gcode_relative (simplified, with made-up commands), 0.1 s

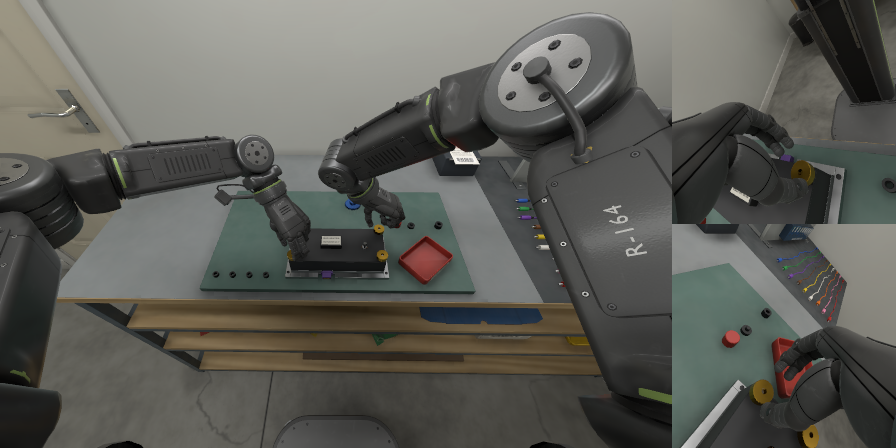R 529 -103 113, 0 0 -100, 8 -100 0, 33, tips 13 17 104, 20 62 105, 5 62 105, -8 34 55, -18 33 50. L 455 98 113, 0 0 -100, 71 70 0, 33, tips 13 -17 105, 20 -62 105, 5 -62 105, -8 -34 56, -18 -33 50. Base. Head 0 49. Camera 133 1 562, 66 0 -75, 0 -100 0

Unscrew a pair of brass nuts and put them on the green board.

T1 G91 G1 X0.6 Y0.4 Z-3.3 A0.0 B-0.2 C0.0 S33.1
T2 G91 G1 X0.3 Y-0.3 Z-3.5 A0.0 B0.0 C0.0 S32.9
